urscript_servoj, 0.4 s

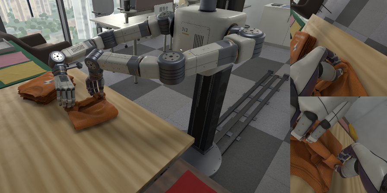R joints 67 44 -68 58 124 -67 -91, 659 -252 848, 23 24 -94, 4 97 25, 3, tips 16 41 122, 21 60 125, 4 60 125, -13 54 122, -28 57 109. L joints 81 -16 -89 50 97 -67 -40, 509 -229 849, 5 20 -98, 21 96 20, 4, tips 17 -41 122, 21 -60 125, 4 -60 125, -13 -56 122, -28 -58 109. Torso joints 627. Base. Camera 883 549 1387, -54 -64 -55, -76 65 0
servoj([1.1721, 0.7676, -1.1844, 1.0205, 2.1675, -1.1667, -1.5966]) # right
rq_move(246) # right
set_thumb([0.016, 0.041, 0.122]) # right
set_index([0.021, 0.060, 0.125]) # right
set_middle([0.004, 0.060, 0.125]) # right
set_ring([-0.013, 0.054, 0.122]) # right
set_little([-0.028, 0.057, 0.109]) # right
servoj([1.4221, -0.2768, -1.5567, 0.8727, 1.7017, -1.1717, -0.7024]) # left
rq_move(245) # left
set_thumb([0.017, -0.041, 0.122]) # left
set_index([0.021, -0.060, 0.125]) # left
set_middle([0.004, -0.060, 0.125]) # left
set_ring([-0.013, -0.056, 0.122]) # left
set_little([-0.028, -0.058, 0.109]) # left
set_torso([0.627])
set_base([0.000, 0.000, 0.0000])

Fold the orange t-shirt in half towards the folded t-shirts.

servoj([1.1657, 0.7589, -1.1846, 1.0206, 2.1631, -1.1561, -1.5955]) # right
rq_move(255) # right
set_thumb([0.017, 0.050, 0.119]) # right
set_index([0.020, 0.051, 0.122]) # right
set_middle([0.004, 0.055, 0.123]) # right
set_ring([-0.013, 0.055, 0.122]) # right
servoj([1.4158, -0.2680, -1.5587, 0.8813, 1.6983, -1.1678, -0.7032]) # left
rq_move(255) # left
set_thumb([0.017, -0.051, 0.119]) # left
set_index([0.021, -0.053, 0.123]) # left
set_middle([0.005, -0.056, 0.123]) # left
set_ring([-0.013, -0.056, 0.121]) # left
set_base([0.000, 0.000, 0.0001])
